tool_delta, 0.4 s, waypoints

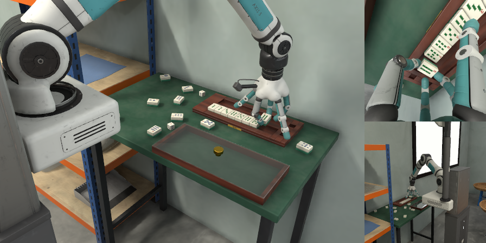R 273 555 938, 7 99 10, 81 -11 57, 39, tips 0 -28 147, 105 -34 136, 16 23 147, -15 20 146, -107 -35 134. Base. Camera 612, 0 52 85, 100 -1 0

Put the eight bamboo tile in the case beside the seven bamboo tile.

R499500506500501503497t500502499i505498495m499498499r500500500l497499497 B500500500
